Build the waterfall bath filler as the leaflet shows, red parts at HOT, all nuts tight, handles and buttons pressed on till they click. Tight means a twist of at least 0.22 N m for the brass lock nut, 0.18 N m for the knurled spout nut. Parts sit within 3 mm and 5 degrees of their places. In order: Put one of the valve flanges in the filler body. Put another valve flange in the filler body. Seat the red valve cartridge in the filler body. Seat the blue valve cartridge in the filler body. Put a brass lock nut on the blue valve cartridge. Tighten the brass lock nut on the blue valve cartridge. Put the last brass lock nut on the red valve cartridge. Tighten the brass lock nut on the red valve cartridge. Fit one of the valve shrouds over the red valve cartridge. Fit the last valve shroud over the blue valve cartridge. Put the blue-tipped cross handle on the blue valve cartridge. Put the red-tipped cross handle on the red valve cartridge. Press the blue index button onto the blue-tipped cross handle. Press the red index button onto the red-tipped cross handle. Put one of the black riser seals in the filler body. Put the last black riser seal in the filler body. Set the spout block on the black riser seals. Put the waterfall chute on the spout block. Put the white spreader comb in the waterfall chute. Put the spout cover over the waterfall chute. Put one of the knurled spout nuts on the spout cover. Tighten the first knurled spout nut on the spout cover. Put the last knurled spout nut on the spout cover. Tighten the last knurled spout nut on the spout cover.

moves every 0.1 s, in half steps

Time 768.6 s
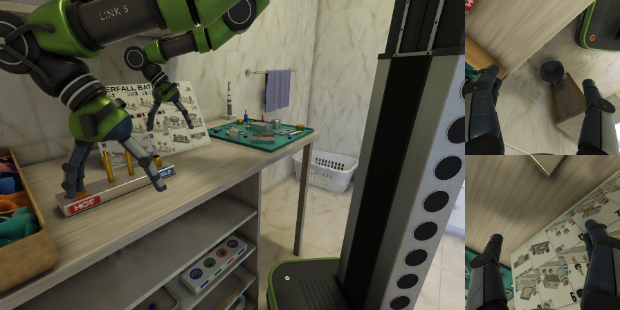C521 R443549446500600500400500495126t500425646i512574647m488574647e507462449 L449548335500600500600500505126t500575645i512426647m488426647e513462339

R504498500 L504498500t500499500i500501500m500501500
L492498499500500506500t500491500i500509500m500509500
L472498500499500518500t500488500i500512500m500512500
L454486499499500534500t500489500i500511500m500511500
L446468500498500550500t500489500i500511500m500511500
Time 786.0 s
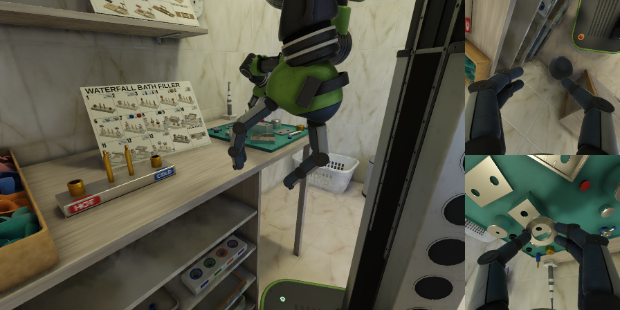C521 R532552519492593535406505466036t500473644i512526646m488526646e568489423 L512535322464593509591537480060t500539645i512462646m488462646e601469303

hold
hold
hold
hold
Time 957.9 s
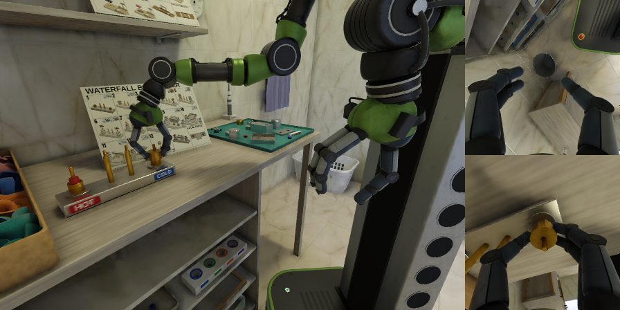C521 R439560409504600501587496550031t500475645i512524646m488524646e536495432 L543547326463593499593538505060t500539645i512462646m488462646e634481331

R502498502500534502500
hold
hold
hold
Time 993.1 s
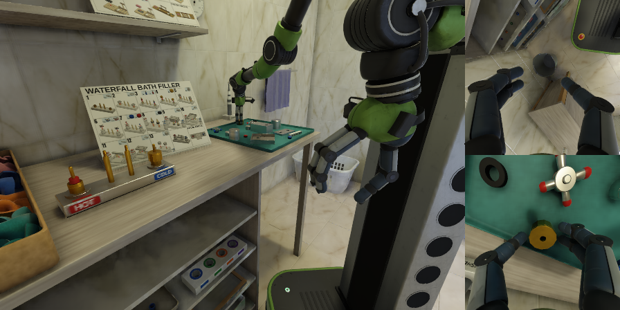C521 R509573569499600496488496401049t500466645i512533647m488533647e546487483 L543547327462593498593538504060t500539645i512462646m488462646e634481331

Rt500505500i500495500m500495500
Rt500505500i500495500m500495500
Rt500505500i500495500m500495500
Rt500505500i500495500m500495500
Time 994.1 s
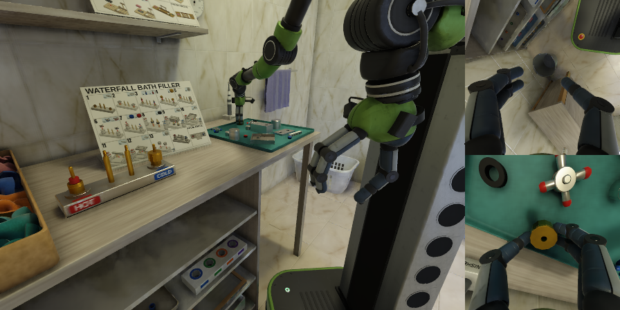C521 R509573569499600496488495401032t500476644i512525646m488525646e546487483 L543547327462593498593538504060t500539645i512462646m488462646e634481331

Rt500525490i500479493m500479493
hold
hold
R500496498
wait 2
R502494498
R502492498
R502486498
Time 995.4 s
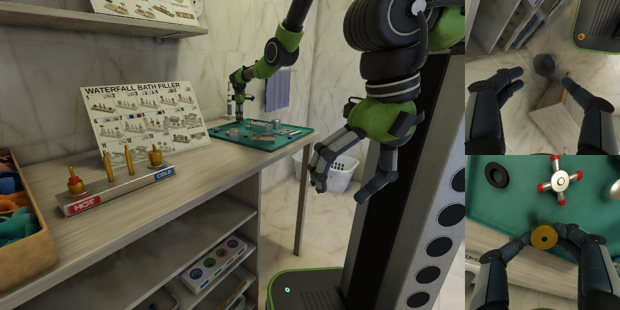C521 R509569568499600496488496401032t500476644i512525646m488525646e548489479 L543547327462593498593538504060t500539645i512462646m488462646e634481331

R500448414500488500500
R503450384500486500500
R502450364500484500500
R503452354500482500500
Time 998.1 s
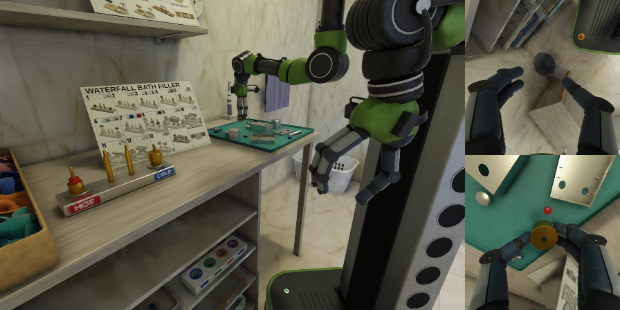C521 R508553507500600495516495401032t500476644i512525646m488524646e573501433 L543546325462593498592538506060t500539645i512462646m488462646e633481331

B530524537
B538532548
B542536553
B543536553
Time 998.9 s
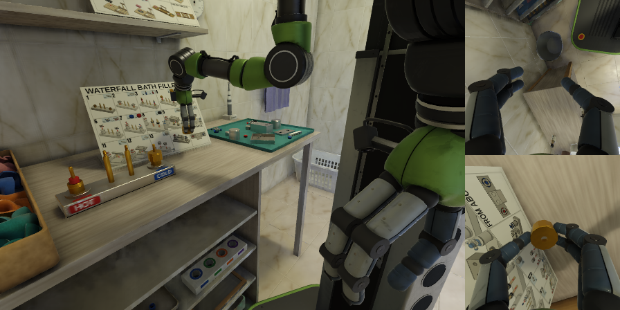C521 R456553455502600497539496408032t500476644i512525646m488524646e537501400 L533547287464593490588537528060t500539645i512462646m488462646e621481316

R505500510
hold
hold
hold
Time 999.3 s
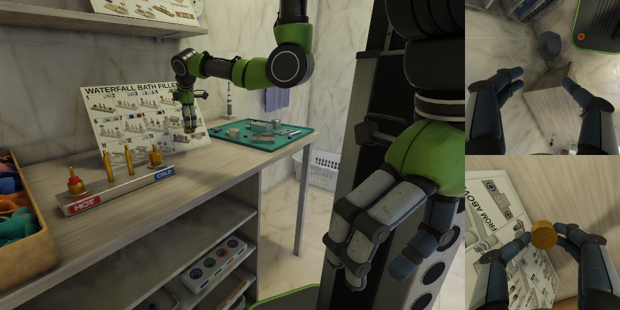C521 R457553458501600496539495408032t500476644i512525646m488524646e537501400 L535546289464593489588538528060t500539645i512462646m488462646e620481316

hold
hold
hold
hold
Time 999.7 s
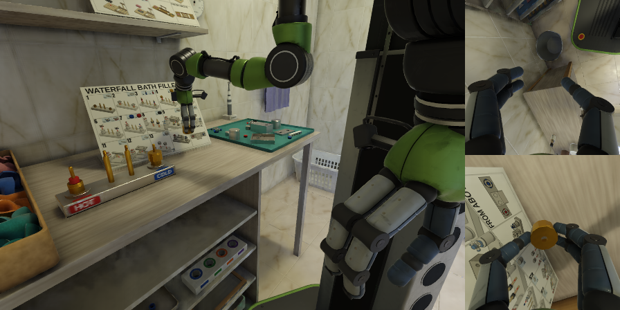C521 R456553457502600496539496408032t500476644i512525646m488524646e537501400 L534547288464593489588537528060t500539645i512462646m488462646e620481316

R502478500t500523492
R495456492500496500500
R477438464500486500500
R459436435500474500500
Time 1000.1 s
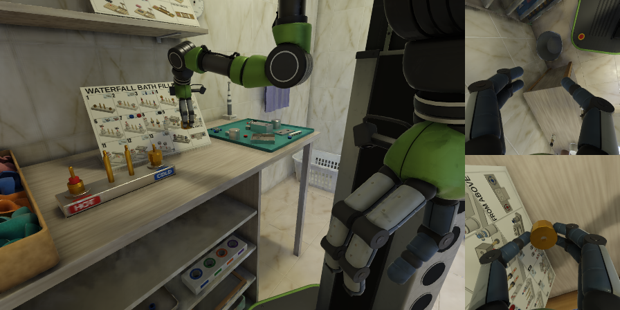C521 R455547454501600496542496410032t500475645i512524646m488524646e537501400 L534547289464593489588538528060t500539645i512462646m488462646e620481316

R441448405500462500500
R428464384500454500500
R421478374498450500500
R416488367498448500500
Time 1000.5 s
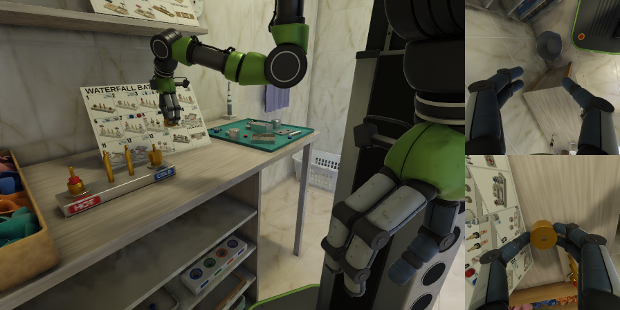C521 R444541436503600497563496423032t500475645i512524646m488524646e535501402 L534547289464593489588538528060t500539645i512462646m488462646e620481316

R414494365498446500500
R414496365498446500500
R416496365498446502500
R416496365496446502500
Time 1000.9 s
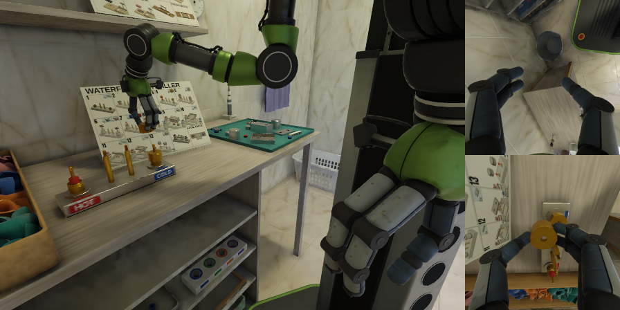C521 R430540415504600498583496445032t500475645i512524646m488524646e528501403 L534547289464593489588538528060t500539645i512462646m488462646e620481316

R416496365496446502500
R416496365498446500500
R416496365498446500500
R416496365498446500500
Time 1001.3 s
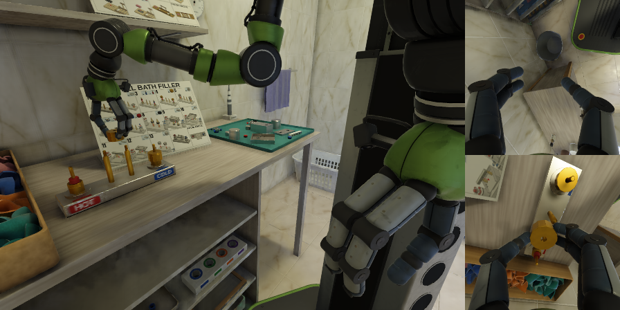C521 R417540393505600499596495472032t500475645i512524646m488524646e517500401 L534547289464593489588538528060t500539645i512462646m488462646e620481316

R418498369498446502500
R421504376498450502500
R434514395498458502500
R448522418498468500500
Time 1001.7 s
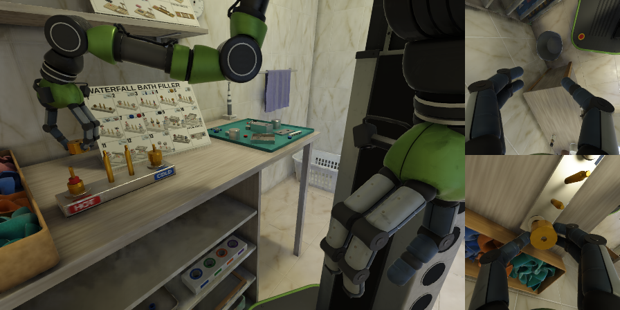C521 R405542374506600500600494498032t500475645i512524646m488524646e504497396 L534547288464593489588538528060t500539645i512462646m488462646e620481316

R470528450498478500500
R486528475
R497522492
hold
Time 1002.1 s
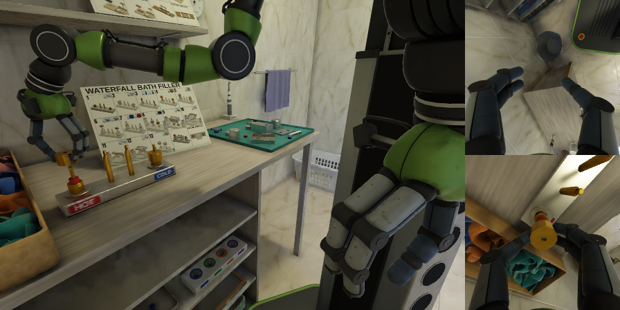C521 R402546369506600500600494505032t500475645i512524646m488524646e500495394 L534547288464593489588538528060t500539645i512462646m488462646e620481316

R500504500
hold
hold
hold
R502498502
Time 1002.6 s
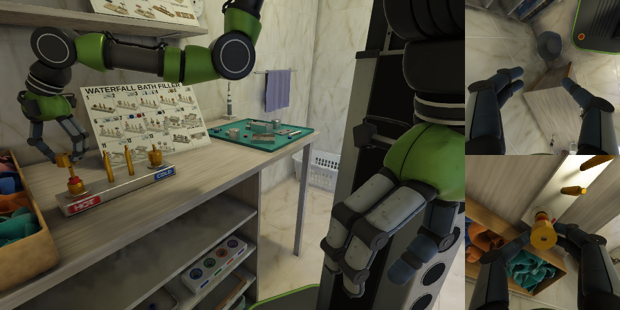C521 R402547369506600499600494505032t500475645i512524646m488524646e500495394 L534547288464593489588537528060t500539645i512462646m488462646e620481316

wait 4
R504498500
hold
hold
hold
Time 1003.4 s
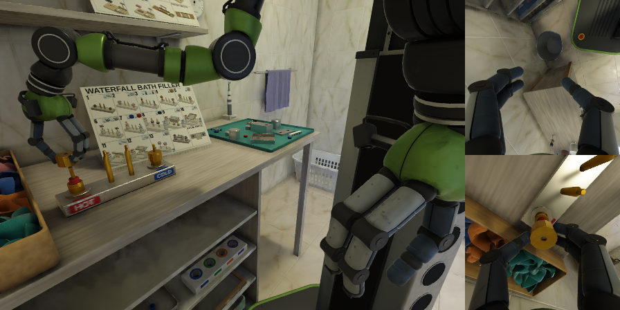C521 R402547369506600499600494505032t500475645i512524646m488524646e500496394 L534547288464593489588538528060t500539645i512462646m488462646e620481316

hold
R502500502498500498500
R502504502498502496500
R502506502
R502510500
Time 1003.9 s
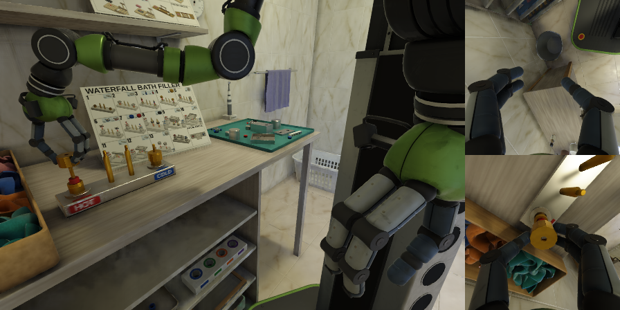C521 R403547369507600499600493505032t500475645i512524646m488524646e499495394 L534547288464593489588537528060t500539645i512462646m488462646e620481316

R502512500500500498500
R504512500
R504512500
R502512500
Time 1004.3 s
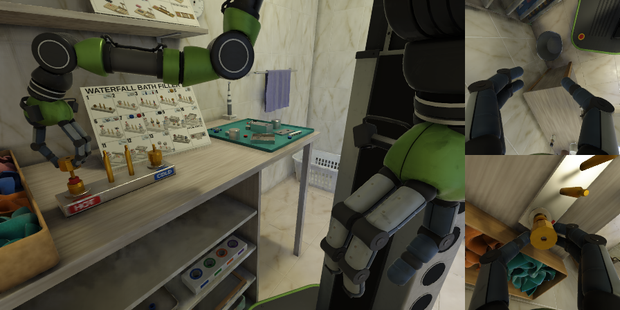C521 R403550369508600499600492504032t500475645i512524646m488524646e499495394 L534547288464593489588538528060t500539645i512462646m488462646e620481316

R502514500
R502514500
R502514500
R502512500
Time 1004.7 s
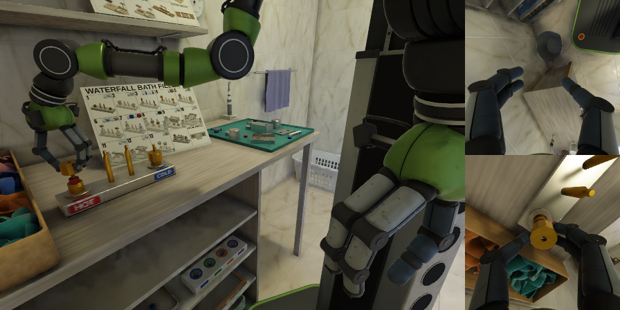C521 R403552369508600499600492505032t500475645i512524646m488524646e499495394 L534547288464593489588537528060t500539645i512462646m488462646e620481316

R502512500
R502512500
R502514500
R502514500
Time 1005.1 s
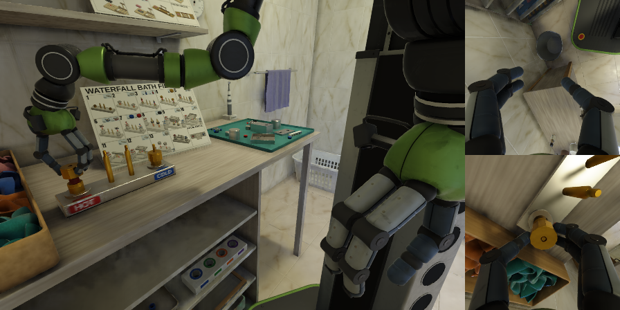C521 R403555369508600499600492505032t500475645i512524646m488524646e499495394 L534547288464593489588538528060t500539645i512462646m488462646e620481316

R502514500
R502512500
R502512500
R502512500
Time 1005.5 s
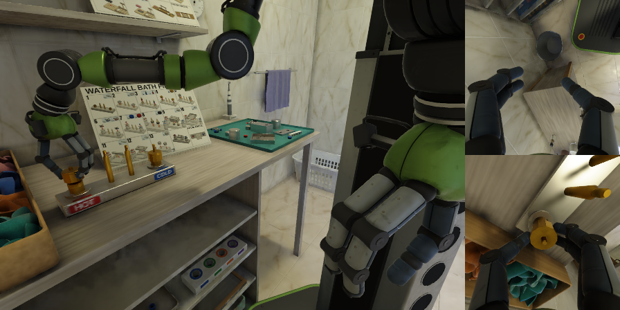C521 R403557369508600499600492505032t500475645i512524646m488524646e499495394 L534547288464593489588537528060t500539645i512462646m488462646e620481316

R502514500
R502514500
R502514500
R502510502
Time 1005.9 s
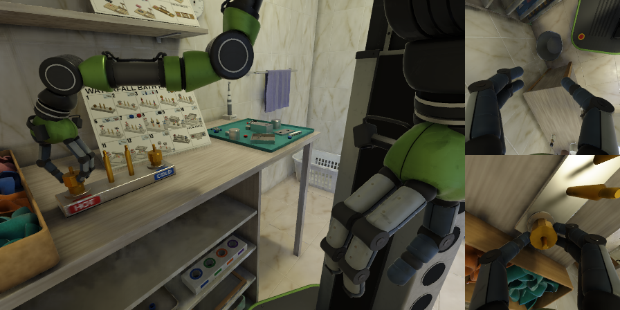C521 R403560369508600499600492505032t500475645i512524646m488524646e498495394 L534547288464593489588538528060t500539645i512462646m488462646e620481316

hold
hold
hold
R504502502500504500500
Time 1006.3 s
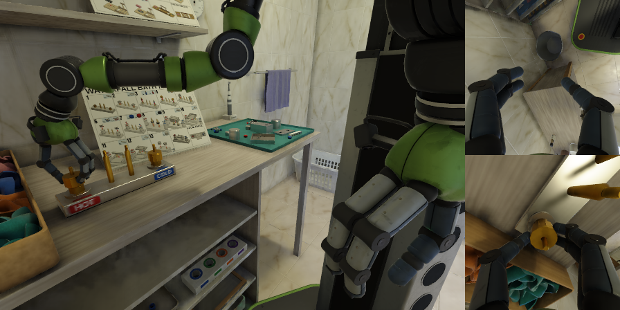C521 R402560369508600499600493504032t500475645i512524646m488524646e499495394 L534547288464593489588538528060t500539645i512462646m488462646e620481316

R504500502502522504500t500525491i500478492m500477491
R504498502504548506500
R504498502504586506500
R504498502504618504500
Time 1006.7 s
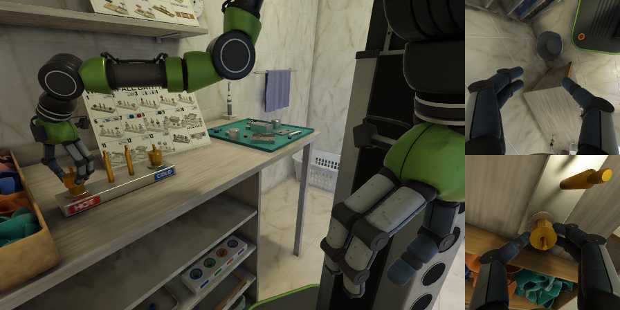C521 R403560369505600498597495475031t500475645i512523646m488523646e499495393 L534547288464593489588537528060t500539645i512462646m488462646e620481316

R504498502502638502500
R502498504502648500500
R502498504502650500500
R504498502502652500500
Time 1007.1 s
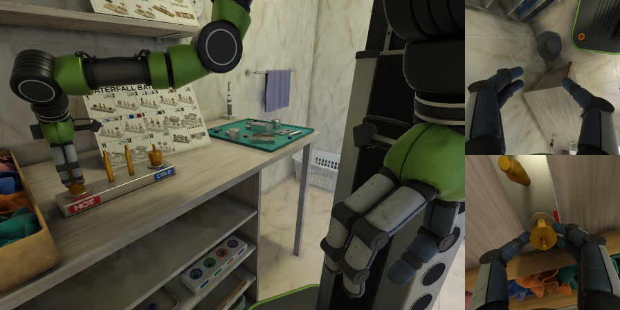C521 R403560369502600495549495413031t500475645i512523646m488523646e492491388 L534547288464593489588538528060t500539645i512462646m488462646e620481316

R504498502502652500500
R504498502502652500500
R504498502502650498500
R504498502502650498500
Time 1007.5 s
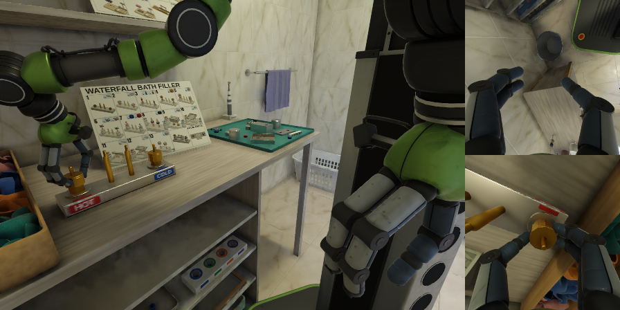C521 R403560369498600496468495405031t500475645i512523646m488523646e479483384 L534547288464593489588538528060t500539645i512462646m488462646e620481316

R504498502500650498500
R504498500500652498500
R504498500500652498500
R502498500500652498500
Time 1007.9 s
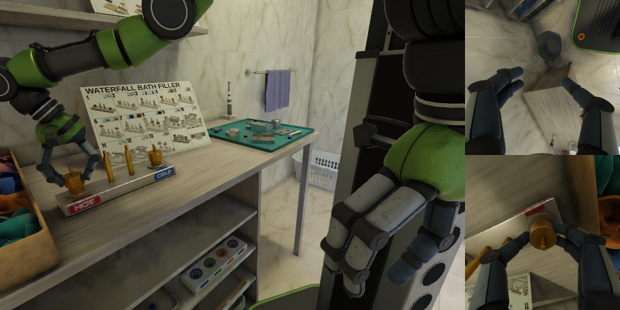C521 R403560369496600499408495461031t500475645i512523646m488523646e468475385 L534547288464593489588538528060t500539645i512462646m488462646e620481316

R502498500498650498500
R502498500498650500500
R502498500498650500500
R502498500498652500500
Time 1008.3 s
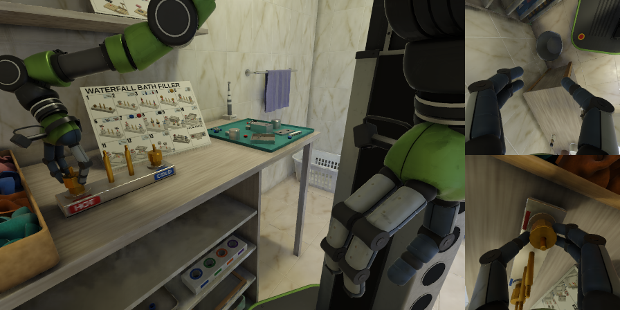C521 R403560369496600502409495541031t500475645i512523646m488523646e469477390 L534547288464593489588538528060t500539645i512462646m488462646e620481316

R500498500498652500500
R500498500498652500500
R500498500498652500500
R500498500498652502500
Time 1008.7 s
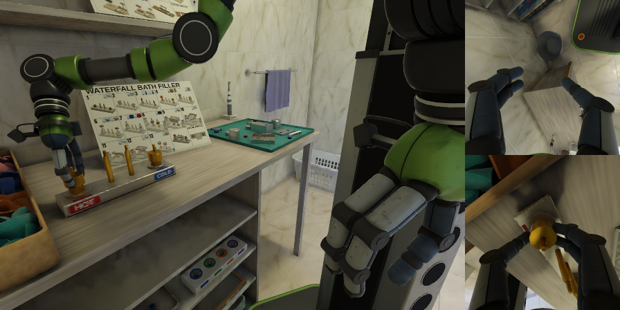C521 R403560369500600504470496595031t500475645i512523646m488523646e480486395 L534547288464593489588538528060t500539645i512462646m488462646e620481316

R500498500500652502500
R500498500500652504500
R500498502500652504500
R500498502500648504500
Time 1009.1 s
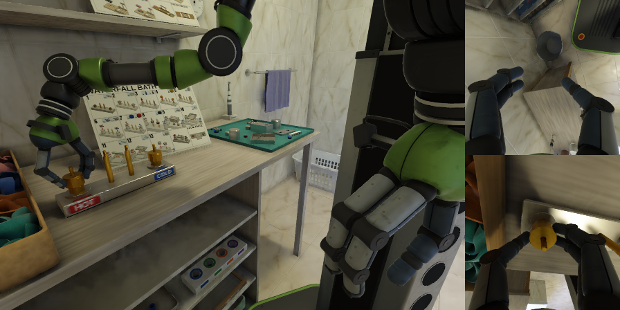C521 R403560369504600504551495586031t500474645i512523646m488523646e493493397 L534547288464593489588537528060t500539645i512462646m488462646e620481316

R500498502500628504500
R500498502500602504500
R500498502500564504500
R500498500502534504500
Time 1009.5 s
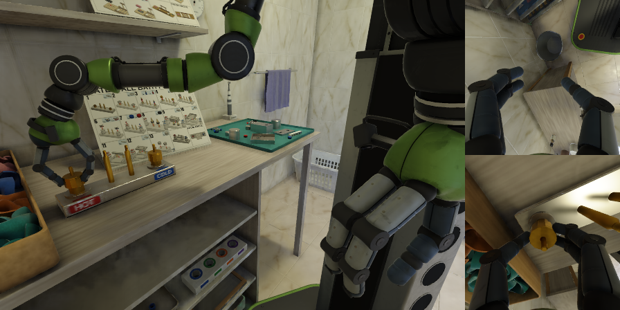C521 R403560369504600501588496548031t500475645i512523646m488523646e500496396 L534547288464593489588538528060t500539645i512462646m488462646e620481316

hold
hold
hold
hold
R500500502500498500500t500514496i500489497m500489497
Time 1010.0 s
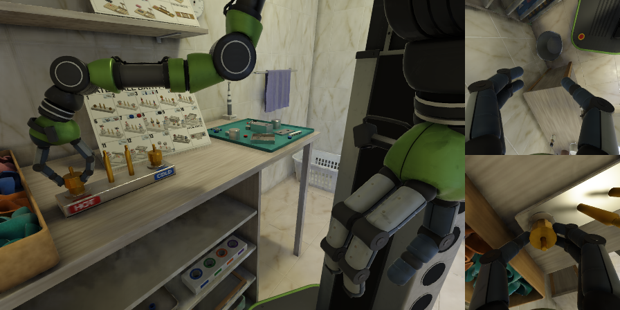C521 R403560369503600501589496545031t500475645i512523646m488523646e500496396 L534547288464593489588538528060t500539645i512462646m488462646e620481316

R502500500500494500500t500499500i500499500m500499500
R502500500500476500500t500498500i500501500m500501500
R502500500500452500500t500497500i500502500m500502500
R502500500500414500500t500497500i500503500m500503500
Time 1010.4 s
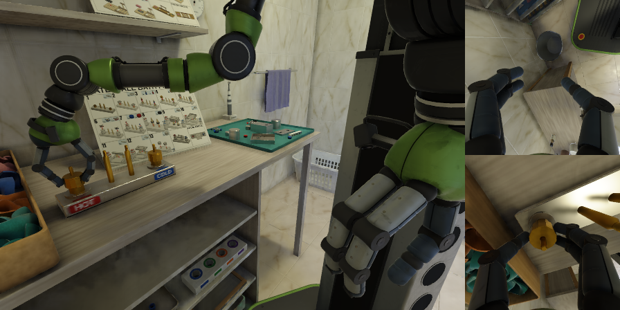C521 R403560369503600502586496551036t500472645i512525646m488525646e500496396 L534547288464593489588538528060t500539645i512462646m488462646e620481316

R502500500500384500500t500493500i500508500m500509500
R502498500500362500500t500492500i500508500m500509500
R502496498498352500500
R502496498498350500500t500498500
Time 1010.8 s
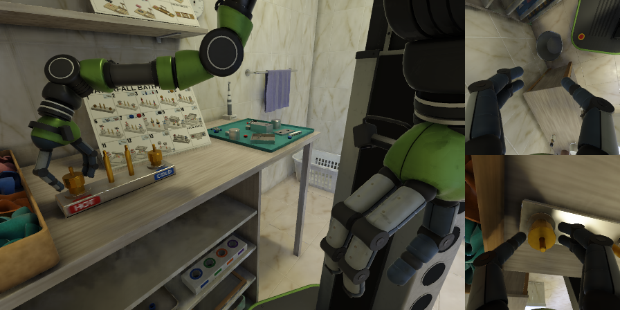C521 R403561369502600505530495595052t500464645i512533646m488534646e492493397 L534547288464593489588538528060t500539645i512462646m488462646e620481316

R502496498496348500500i500502500
R502496498496348500500
R502496500498348498500
R504496500498350498500
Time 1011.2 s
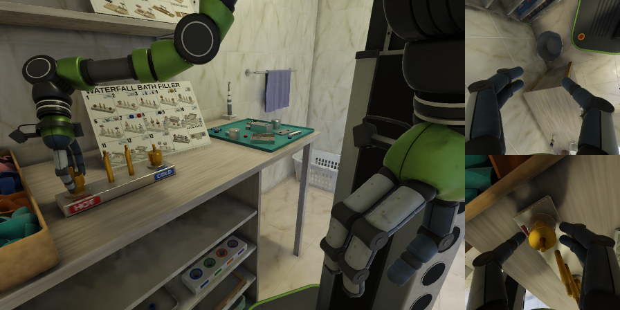C521 R403561369497600504449495586054t500464645i512535646m488535646e479485395 L534547288464593489588538528060t500539645i512462646m488462646e620481316

R504496500500350498500
R506496500500350496500
R506496500502348496500
R506496500502348498500
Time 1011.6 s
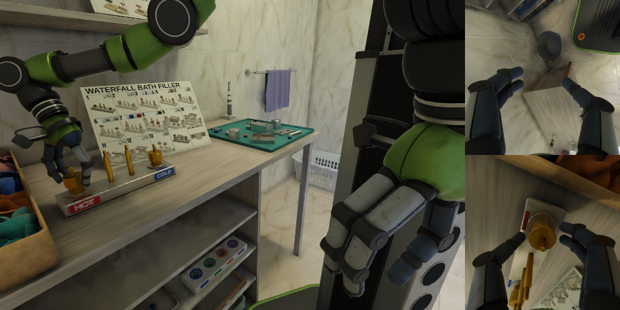C521 R403561369495600501405495531054t500464645i512535646m488535646e468476390 L534547288464593489588538528060t500539645i512462646m488462646e620481316

R504496500502348498500
R504496502502348498500
R502496502502348498500
R502498502502348500500
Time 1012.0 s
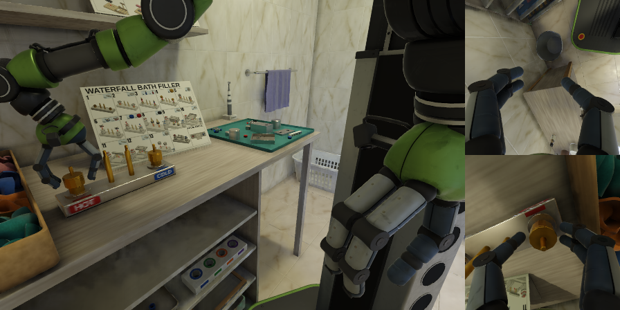C521 R403561369497600497420495441054t500464645i512535646m488535646e469475384 L534547288464593489588538528060t500539645i512462646m488462646e620481316

R500498504502350500500
R502498504504350502500
R502498502504348502500
R502498502504348502500
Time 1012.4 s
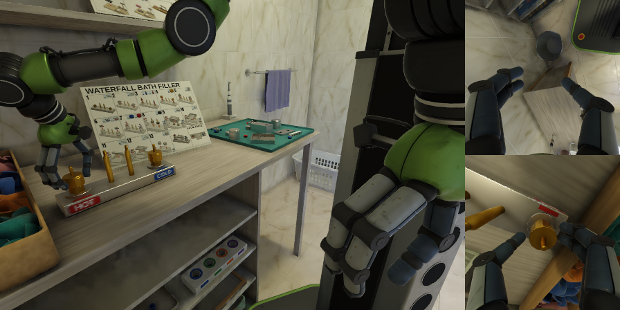C521 R403561369500600495490495401054t500464645i512535646m488535646e480484384 L534547288464593489588538528060t500539645i512462646m488462646e620481316

R500498502502348502500
R500498502502348502500
R500498502500348504500
R500498500500348504500
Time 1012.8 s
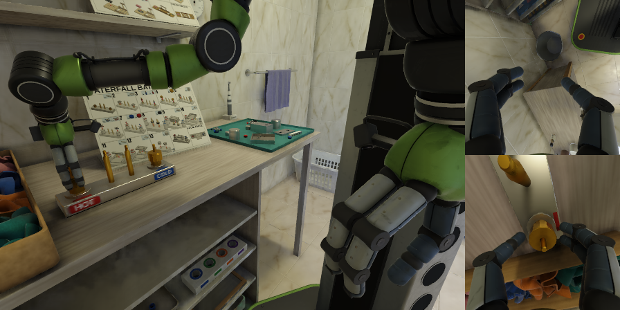C521 R403561369505600497567495426054t500464645i512535646m488535646e492492388 L534547288464593489588538528060t500539645i512462646m488462646e620481316

R500496500500352504500
R498496500500372506500
R496496500498400506500
R498496500498436506500
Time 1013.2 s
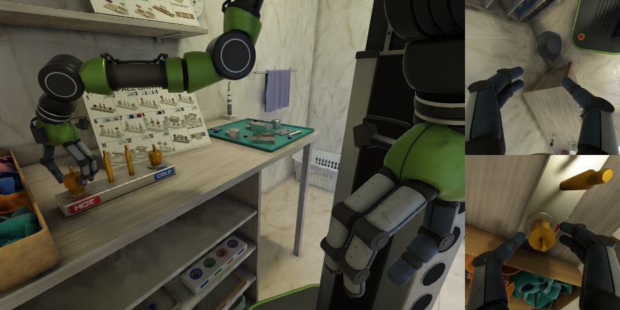C521 R403561369505600500599495491054t500464645i512535646m488535646e500495393 L534547288464593489588538528060t500539645i512462646m488462646e620481316

hold
hold
hold
hold
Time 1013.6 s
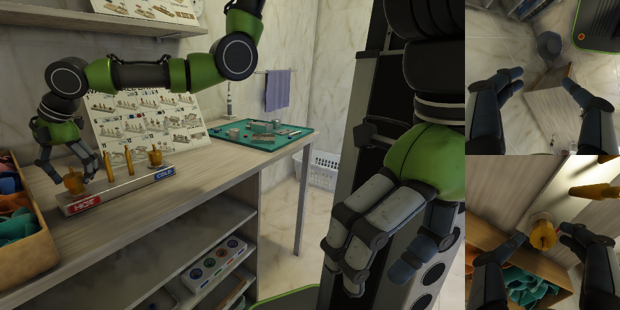C521 R403560369503600500600497505054t500464645i512535646m488535646e501496394 L534547288464593489588538528060t500539645i512462646m488462646e620481316

R502500502500500500500
hold
Rt500505500i500496500m500496500
hold
R502498500500502500500t500505500i500496500m500496500
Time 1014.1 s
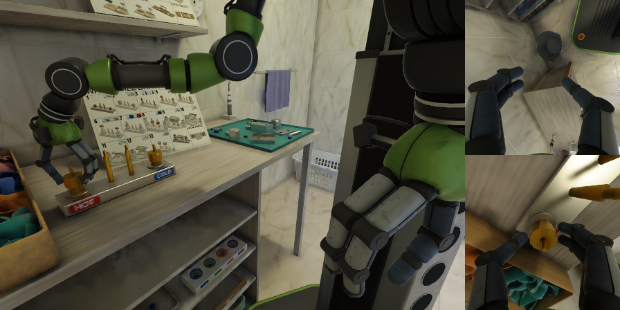C521 R403560369504600500600496505048t500467645i512532646m488532646e501496394 L534547288464593489588538528060t500539645i512462646m488462646e620481316

Rt500505500i500496500m500496500
Rt500505500i500496500m500496500
R502498500500502500500t500505500i500496500m500496500
Rt500505500i500496500m500496500
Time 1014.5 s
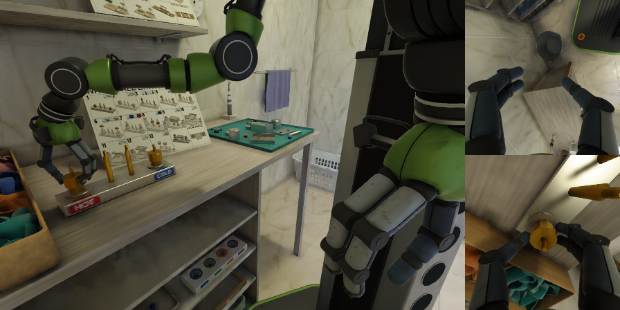C521 R403560369504600500600496504038t500473645i512528646m488528646e501496394 L534547288464593489588538528060t500539645i512462646m488462646e620481316

R502498500500502500500t500499500i500496500m500496500
R502498500500502500500t500499500i500496500m500499500
R502498500500502500500t500501500i500501500m500501500
R502498500500512500500t500512497i500493499m500493499
